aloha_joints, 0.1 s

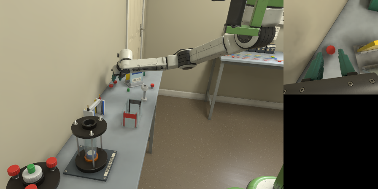R joints 46 56 -80 62 23 -67 -111, 1006 -280 57, 41 -40 -82, -70 -71 0, 37. Torso joints 548. Base. Camera 546 929 619, 20 -86 -46, -97 -25 5
[0.797, 0.984, -1.391, 1.085, 0.405, -1.172, -1.936, 0.40, 0.548, 0.000, 0.000, 0.000]

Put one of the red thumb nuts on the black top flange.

[0.785, 0.986, -1.392, 1.054, 0.410, -1.149, -1.940, 0.40, 0.548, 0.000, 0.000, 0.000]
